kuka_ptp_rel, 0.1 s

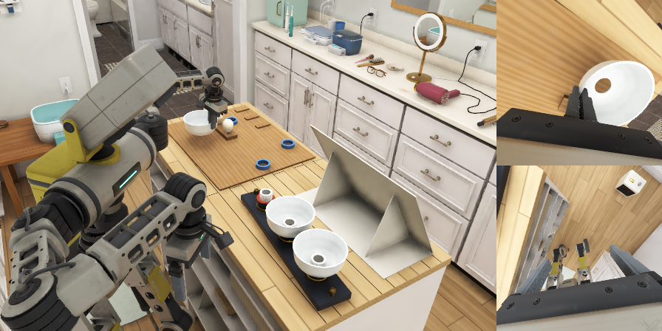R joints 111 46 -87 116 -69 100 -108, 360 -161 211, 0 0 -100, 0 -100 0, 110. L joints 85 135 -86 99 -94 94 29, 48 645 98, -12 6 -99, -90 42 14, 3. Torso joints 431. Base. Camera 669 -701 881, -28 79 -55, 94 33 0

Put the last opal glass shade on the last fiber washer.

R: PTP_REL {A1 -0.03, A2 0.02, A3 -0.02, A4 0.07, A5 -0.04, A6 -0.04, A7 0.03}
L: PTP_REL {A1 -0.22, A2 -1.46, A3 0.88, A4 2.97, A5 0.61, A6 0.82, A7 4.63}
L: GRIP(0.3)
